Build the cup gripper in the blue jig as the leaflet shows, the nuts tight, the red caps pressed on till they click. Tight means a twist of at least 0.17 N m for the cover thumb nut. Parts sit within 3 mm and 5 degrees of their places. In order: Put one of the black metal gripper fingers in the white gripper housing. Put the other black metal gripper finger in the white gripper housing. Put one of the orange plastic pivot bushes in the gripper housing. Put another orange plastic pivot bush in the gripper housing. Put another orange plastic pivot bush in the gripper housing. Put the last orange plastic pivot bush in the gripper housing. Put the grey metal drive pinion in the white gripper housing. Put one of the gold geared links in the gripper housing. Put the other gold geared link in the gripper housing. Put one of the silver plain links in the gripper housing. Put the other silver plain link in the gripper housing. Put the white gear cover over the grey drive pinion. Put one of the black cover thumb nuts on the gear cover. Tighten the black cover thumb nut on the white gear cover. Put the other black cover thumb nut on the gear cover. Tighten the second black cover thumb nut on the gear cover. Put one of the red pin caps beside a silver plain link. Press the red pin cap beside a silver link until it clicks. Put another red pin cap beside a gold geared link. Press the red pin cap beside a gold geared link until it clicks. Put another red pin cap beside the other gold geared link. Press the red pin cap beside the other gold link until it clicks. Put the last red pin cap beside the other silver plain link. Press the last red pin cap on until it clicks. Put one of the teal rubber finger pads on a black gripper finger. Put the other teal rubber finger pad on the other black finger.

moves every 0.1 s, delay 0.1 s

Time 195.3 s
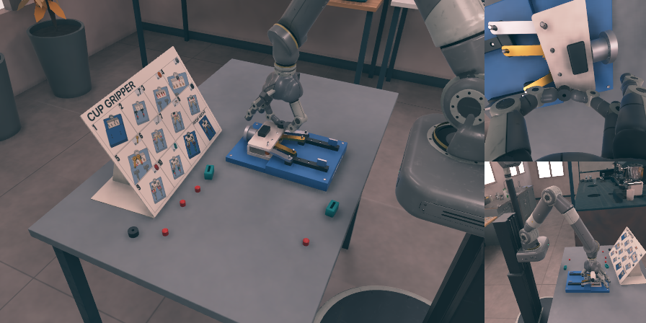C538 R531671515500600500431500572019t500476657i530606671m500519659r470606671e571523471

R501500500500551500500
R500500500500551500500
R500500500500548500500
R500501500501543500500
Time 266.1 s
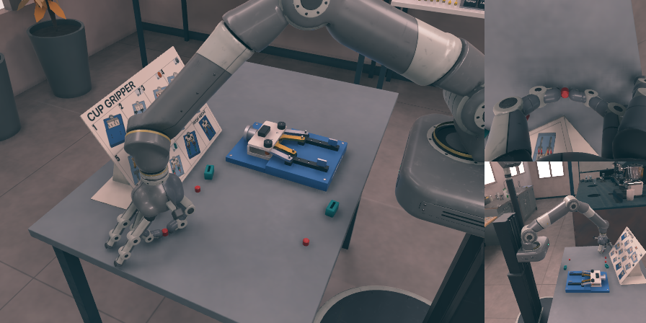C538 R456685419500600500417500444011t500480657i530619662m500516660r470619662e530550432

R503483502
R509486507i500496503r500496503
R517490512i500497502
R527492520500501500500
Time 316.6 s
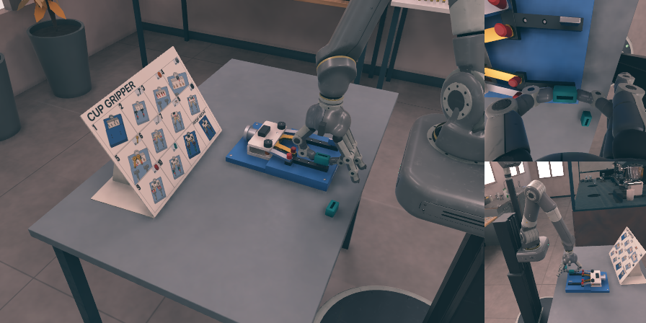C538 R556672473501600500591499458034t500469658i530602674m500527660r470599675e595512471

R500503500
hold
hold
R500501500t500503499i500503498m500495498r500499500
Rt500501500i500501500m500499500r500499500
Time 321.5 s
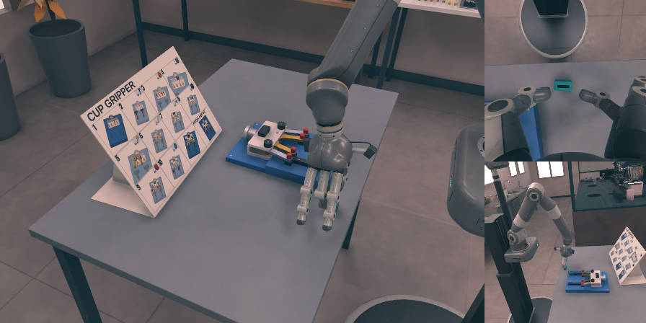C538 R559673439516598486449496414046t500464658i530622659m500534660r470624657e593518452

R501500500502520502500t500506500i500503497m500495500
R501500500503527502500t500502500m500499500
R501499501504532502500t500504499i500502498m500496499r500498502
R501499501505536502500t500499500i500504496m500499500r500501500
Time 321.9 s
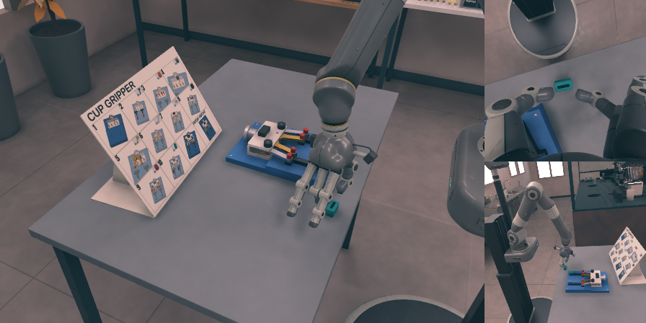C538 R559673439509599486426497433035t500469658i530621660m500528660r470624657e595516450

R501500500505538502500t500502499i500503497m500496499r500499502
R501500499505539501500t500502500i500505496m500499500r500501499
R500500500505538499500t500502499i500504496m500497499r500499501
R500500500505536499500t500502500i500505496m500500501r500501499
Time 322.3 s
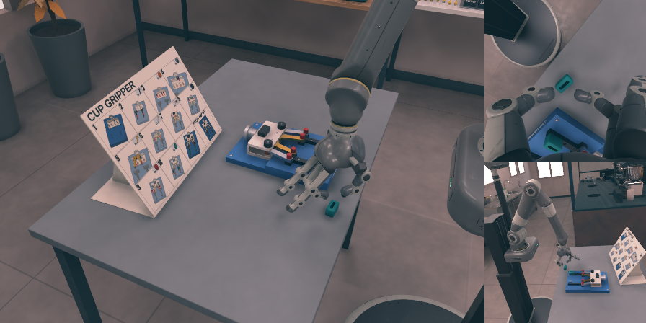C538 R559673439500600491401498485031t500470658i530620661m500525659r470623658e595512441

R500500500505534499500i500503497m500497499r500502498
R500500500504529498500i500505496m500501501r500502498
R500500500503522498500r500503497
R500500500502515498500
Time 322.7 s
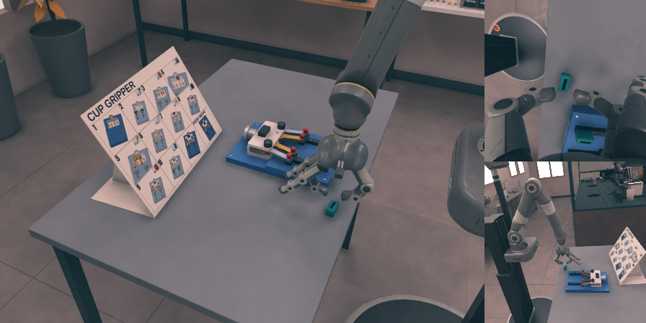C538 R559673439499600498407500536028t500472658i530622660m500524659r470622660e592511431

R500500500502509499500i500501499
Rr500504496
hold
R500501500500500500500
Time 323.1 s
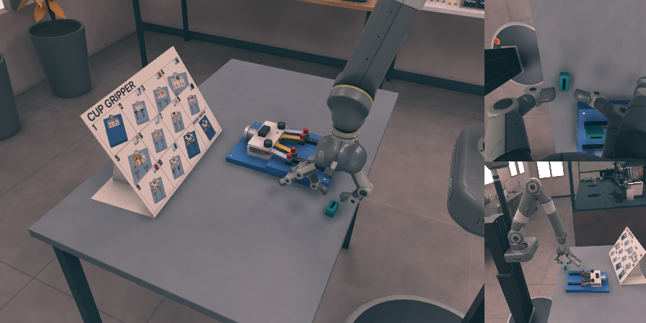C538 R559673439500600500414500551029t500472658i530625657m500525660r470622659e591511427

hold
hold
R501504500
R501510500
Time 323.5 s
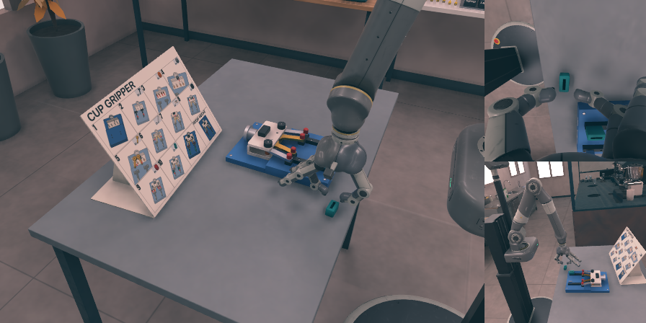C538 R559673439500600500414500551029t500472658i530625657m500525660r470622659e590511427

R501517500
R500521500
R500518500
R500513500
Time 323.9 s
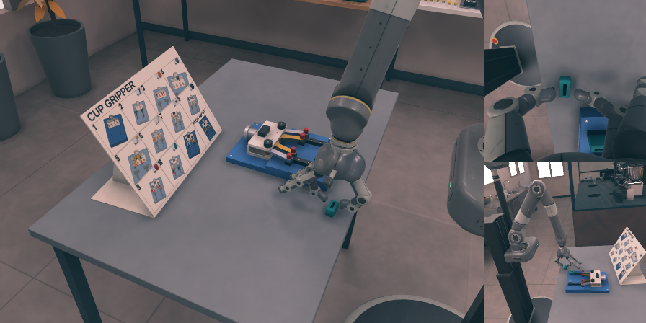C538 R559680439501600500414500551029t500472658i530625657m500525660r470622659e584516429

R500508500
R501505500
R500503500
R500501500
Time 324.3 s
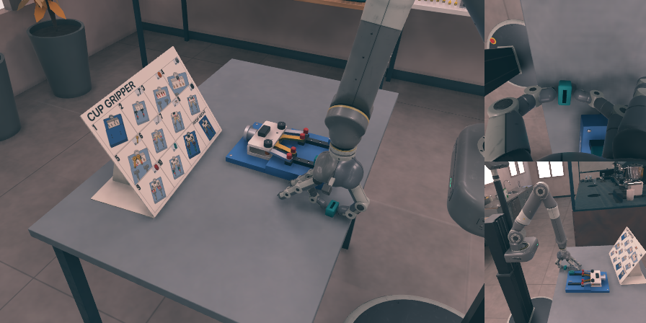C538 R559684439500600500414500550029t500472658i530625657m500525660r470622659e580519431

hold
hold
Rt500504500m500496500r500503497
Rt500505500m500495500
Rm500495500
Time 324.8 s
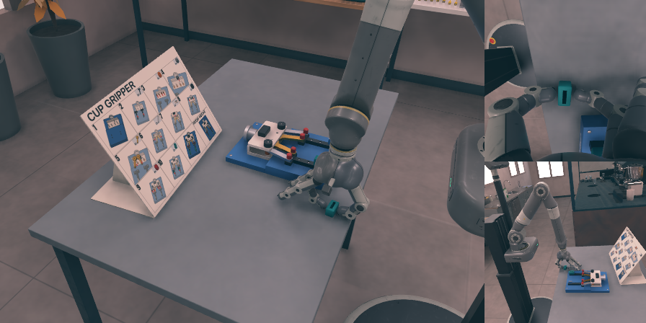C538 R559685439500600500414500551028t500473658i530625657m500524660r470622660e580519431

Rt500504500m500495500r500503497
R500501500m500495500
Rt500499500m500499499
R500500500t500501498i500497503m500496497r500502498
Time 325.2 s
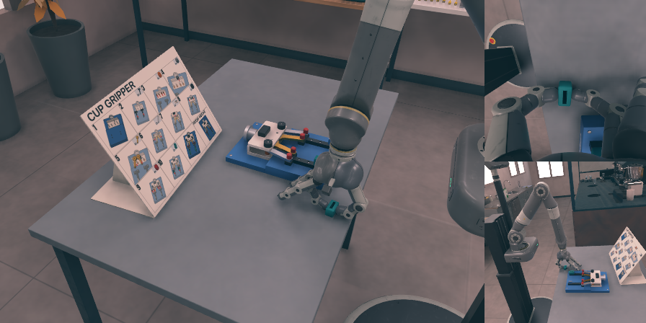C538 R559685439500600500414500551018t500477658i530625657m500519660r470621661e580519431

Rt500503498i500493506m500492496r500498502
Rt500504498i500493506m500491496r500494505
Rt500506498i500492506m500491497r500493506
R500501500i500492506r500492506
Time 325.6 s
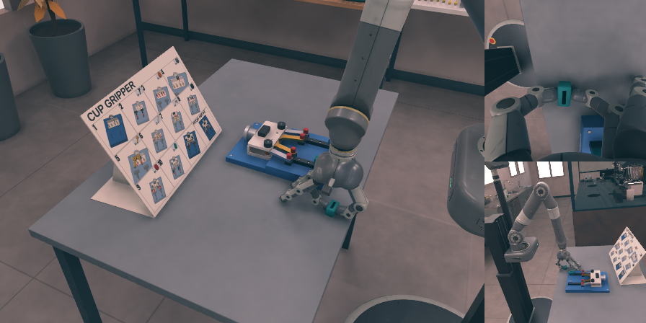C538 R559685439500600500414500551017t500477657i530619662m500517659r470617664e580519431

Ri500492506r500494504
Ri500492505m500491496r500494504
Ri500492505r500494504
R501500500i500492505r500493505
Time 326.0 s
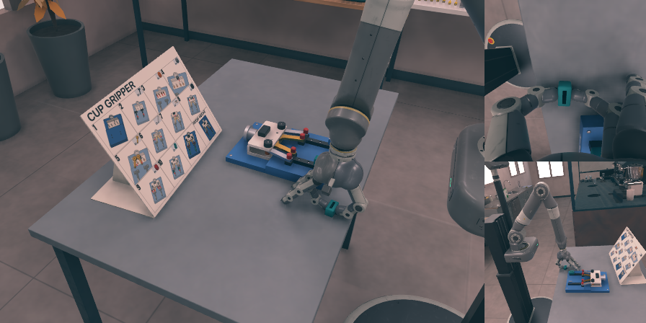C538 R559685439499600501414499551017t500477657i530612667m500518660r470612667e580519431

R501496500i500492505r500493505
R501490500i500492505r500495503
R501479500i500492505r500499501
R501468501499503499500i500494503
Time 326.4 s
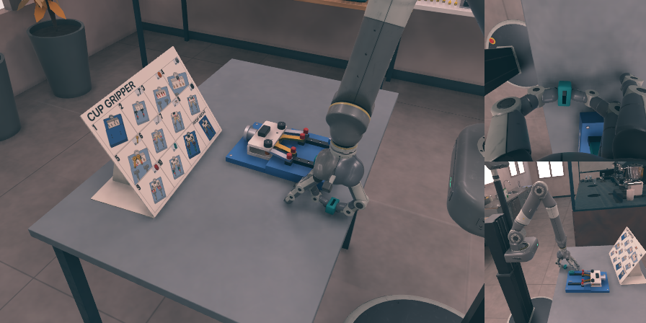C538 R559680440500600500414500551017t500477657i530603673m500518660r470604673e584515429

R501460505500511499500
R502457512500520499500
R503463522500526500500i500497501
R505472533500530500500
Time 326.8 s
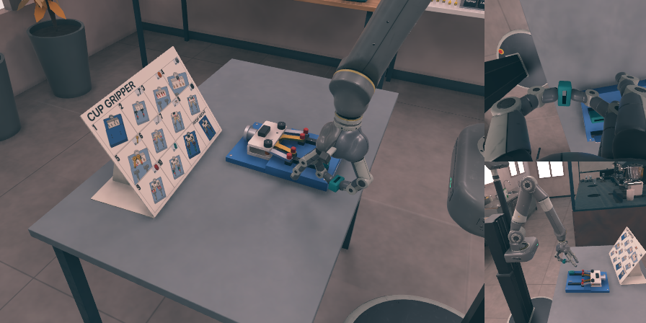C538 R560662445500600500430499572017t500477657i530598675m500518660r470606672e601506424

R506484542500534499500i500497501
R507493548500536499500
R508501551500537500500
R509505552500537500500
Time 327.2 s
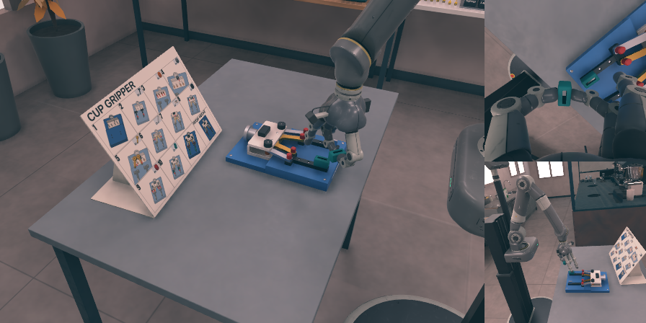C538 R562658462500600500471500596017t500477657i530595676m500518660r470606672e603505426

R509508551501536499500
R508510549501534500500
R507510545501529500500
R507510541501522500500
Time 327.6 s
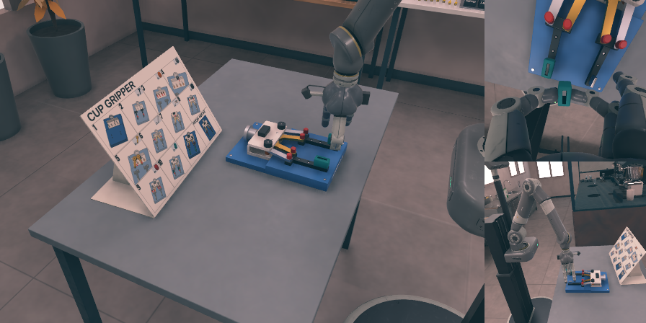C538 R566662487501600499529501596017t500477657i530595676m500518660r470606672e593512438

R505510532501514500500
R504510523501507500500
R503509513
R501509505
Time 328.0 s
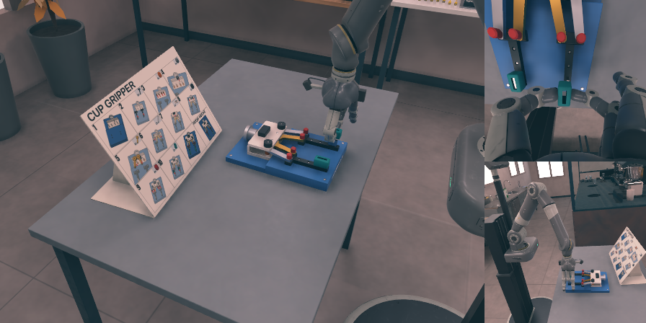C538 R568667498501600499542500591016t500477657i530595676m500518660r470606672e589517445

R500505501
hold
hold
R501501500
